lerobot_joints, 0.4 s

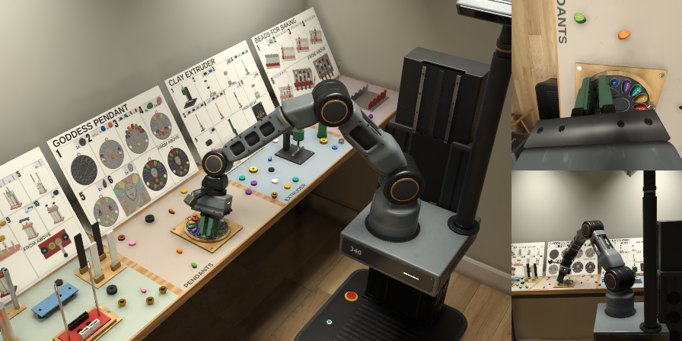R joints 50 34 92 31 47 96, 456 -363 822, 40 10 -91, 25 -97 0, 11. Torso joints 359. Base. Camera 1399 518 1879, -66 -50 -56, -60 80 0
{"j1.pos": 50.1, "j2.pos": 34.1, "j3.pos": 92.0, "j4.pos": 30.9, "j5.pos": 47.2, "j6.pos": 95.6, "grip.pos": 11, "t1.pos": 358.8, "forward.pos": 0.0, "left.pos": 0.0, "turn_left.pos": 0.0}

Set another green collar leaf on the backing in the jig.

{"j1.pos": 50.1, "j2.pos": 34.7, "j3.pos": 92.2, "j4.pos": 31.2, "j5.pos": 46.5, "j6.pos": 95.1, "grip.pos": 27, "t1.pos": 358.8, "forward.pos": 0.1, "left.pos": 0.0, "turn_left.pos": 0.0}
